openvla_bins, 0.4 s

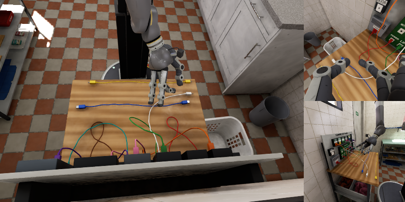R 97 -65 713, 45 75 49, -64 65 -41, 24, tips 0 -24 175, 30 125 157, 0 23 178, -30 122 159. Camera 1565, 11 -47 -88

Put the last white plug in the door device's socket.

142 127 171 134 102 80 40 128 128 128 128 128 128 128 128 128 128 128 128
